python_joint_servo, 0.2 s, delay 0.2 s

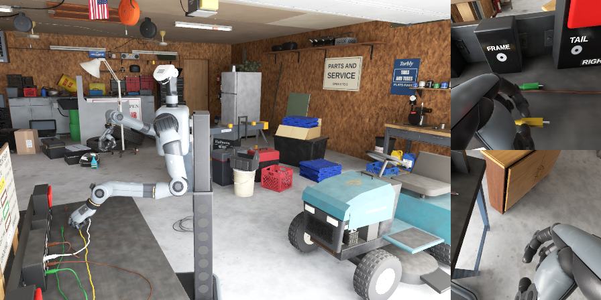R joints 16 57 -7 126 67 -100 49, 471 -255 1126, -41 21 -89, 90 -1 -43, 11, tips 17 27 107, 26 65 109, 6 44 75, -13 40 67. L joints -18 18 -3 112 10 -56 57, 475 326 894, 19 -42 -89, -76 -64 14, 0, tips 16 -34 107, 25 -55 109, 6 -44 66, -13 -41 58. Torso joints 803. Base. Camera -85 1728 1597, -9 -97 -24, -100 9 1
right.servo_j([0.274, 0.987, -0.129, 2.204, 1.169, -1.746, 0.853])
right.gripper.move(0.011)
right.move_thumb(0.017, 0.027, 0.107)
right.move_index(0.026, 0.065, 0.109)
right.move_middle(0.006, 0.044, 0.075)
right.move_ring(-0.013, 0.040, 0.067)
left.servo_j([-0.312, 0.309, -0.057, 1.960, 0.177, -0.986, 0.995])
left.gripper.move(0.000)
left.move_thumb(0.016, -0.034, 0.107)
left.move_index(0.025, -0.055, 0.109)
left.move_middle(0.006, -0.044, 0.066)
left.move_ring(-0.013, -0.041, 0.058)
torso.move(0.803)
base.move(0.000, 0.000, 0.000)

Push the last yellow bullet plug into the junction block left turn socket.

right.servo_j([0.274, 0.986, -0.131, 2.203, 1.167, -1.745, 0.853])
right.move_thumb(0.016, 0.027, 0.107)
right.move_ring(-0.013, 0.040, 0.066)
left.servo_j([-0.347, 0.223, 0.027, 2.113, 0.025, -1.122, 1.178])
left.move_thumb(0.018, -0.040, 0.105)
left.move_index(0.025, -0.050, 0.106)
left.move_middle(0.006, -0.045, 0.063)
left.move_ring(-0.013, -0.042, 0.057)
